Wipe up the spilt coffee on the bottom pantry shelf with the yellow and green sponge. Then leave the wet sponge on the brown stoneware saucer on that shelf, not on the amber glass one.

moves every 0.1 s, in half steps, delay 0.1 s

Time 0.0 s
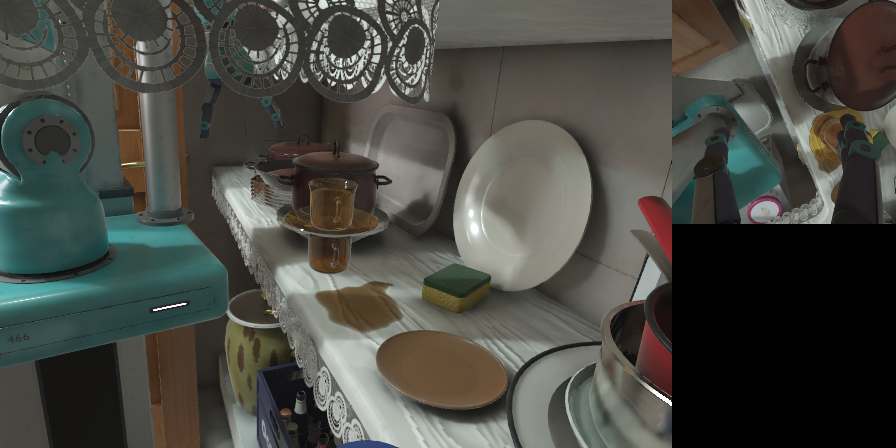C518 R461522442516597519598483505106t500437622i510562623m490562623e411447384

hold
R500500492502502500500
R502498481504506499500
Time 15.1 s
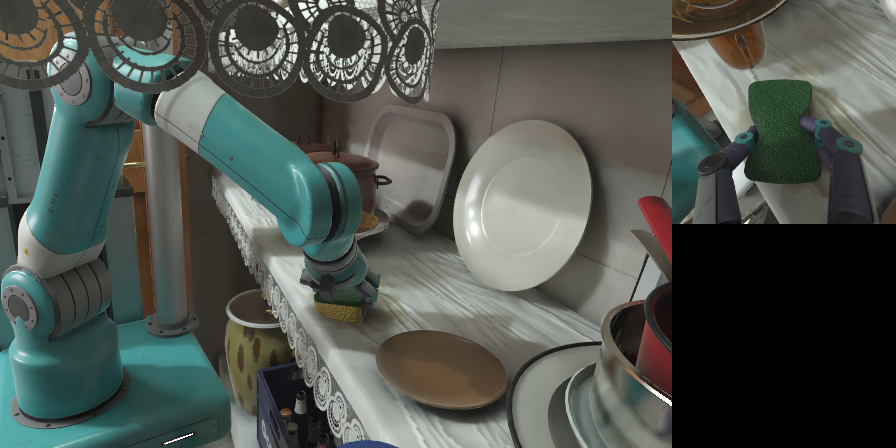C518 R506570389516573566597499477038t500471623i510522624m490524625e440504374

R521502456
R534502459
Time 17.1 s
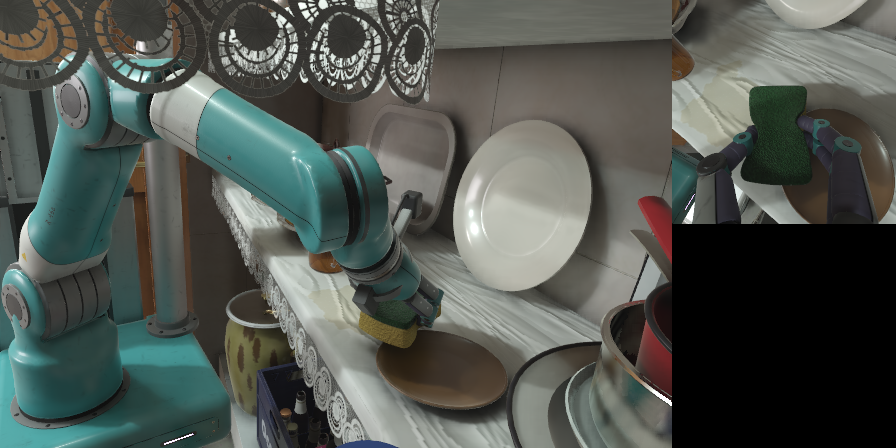C518 R523562367540570559583500445038t500469623i510520624m490522624e445508365

R517500465498534500500
R517500465498534500500
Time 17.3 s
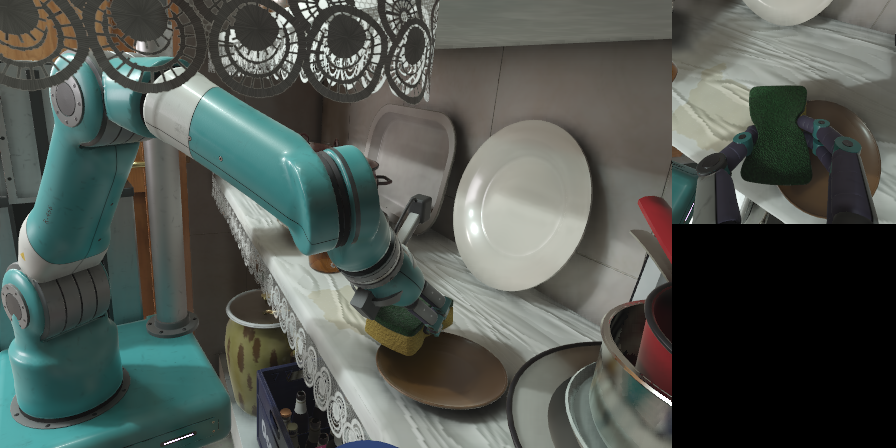C518 R525562363546570555576501435038t500469623i510520624m490522624e444508365

R519500467498534500500
R518504469498532502500
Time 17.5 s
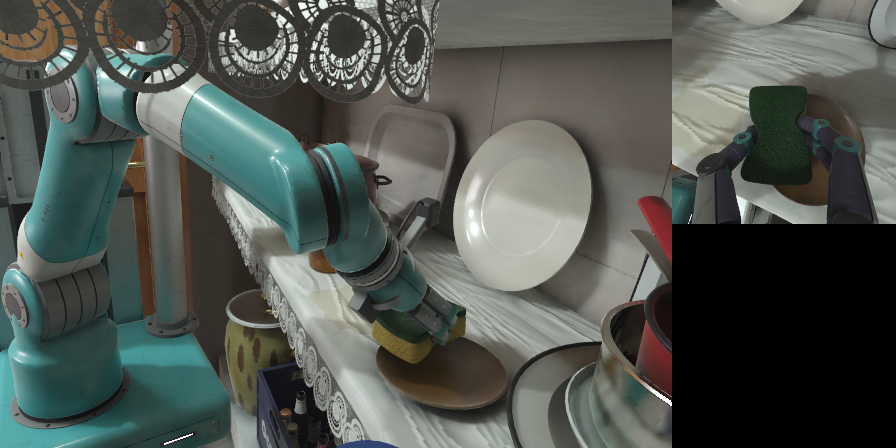C518 R527562359552571548568500427038t500469623i510520624m490522624e443507365

R515510474498526502500
R510518481497520503500
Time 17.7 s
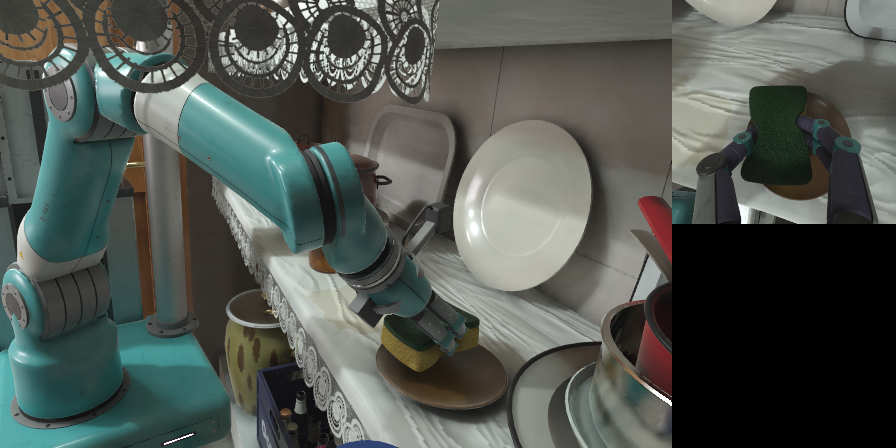C518 R529562356556571542559501419038t500469623i510520624m490522624e443507366

R506522490
R501522496498504502500
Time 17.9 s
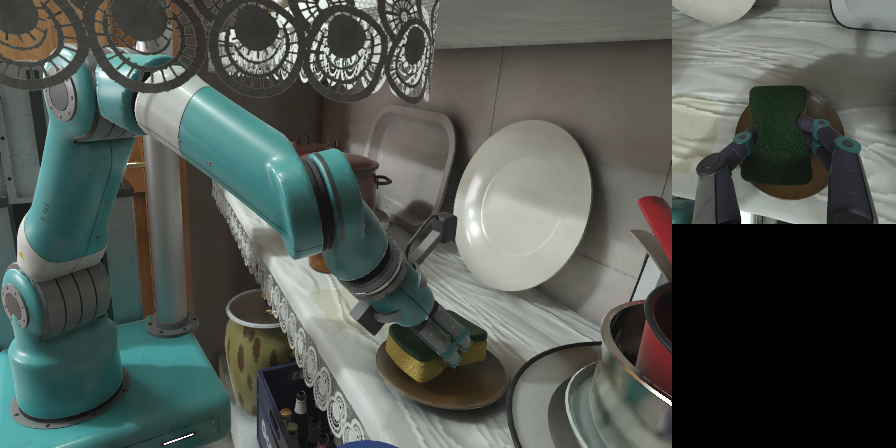C518 R530565354558572538554500416038t500469623i510520624m490522624e443507366

R500514498
R500506500
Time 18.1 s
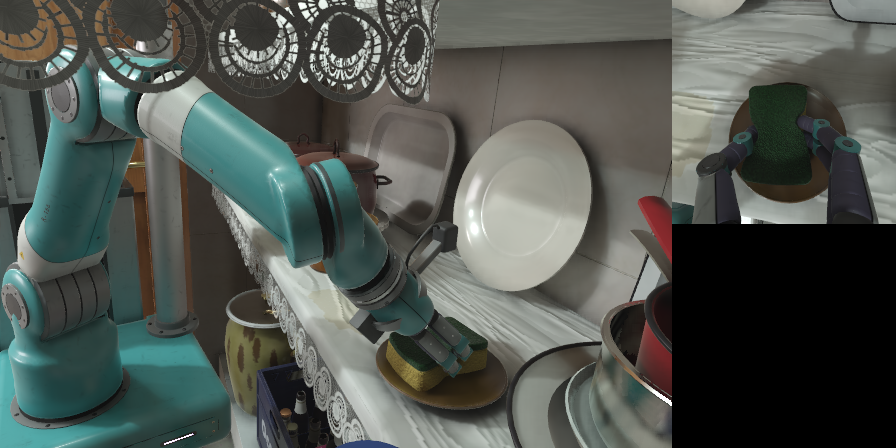C518 R530567354558573537554501416038t500469623i510520624m490522624e443507366

hold
hold
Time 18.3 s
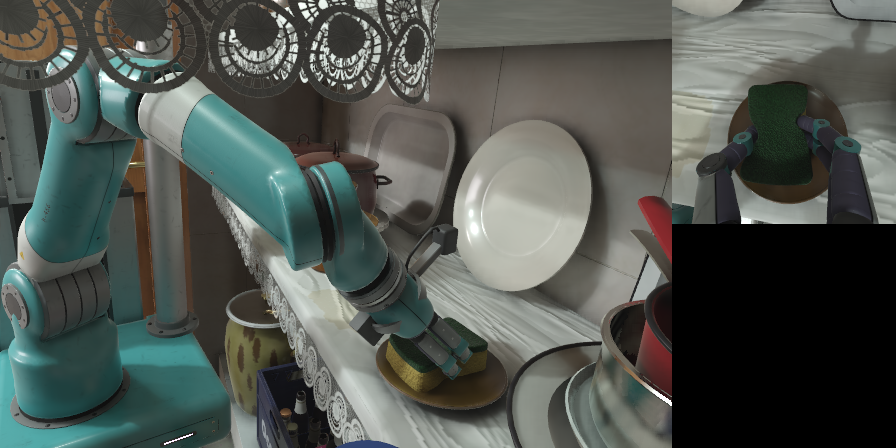C518 R530567354558573537554501416038t500469623i510520624m490522624e443507366

R500500500498500500500
R500498500t500501500i500503500m500502500
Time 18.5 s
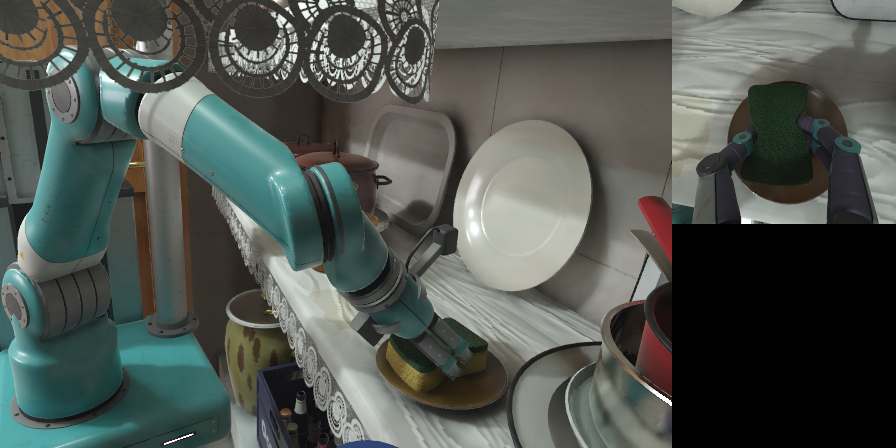C518 R530567354558573537554501416038t500469623i510520624m490522624e443507366

R500496500t500491500i500516501m500515500
R500496500t500485499i500524499m500523499
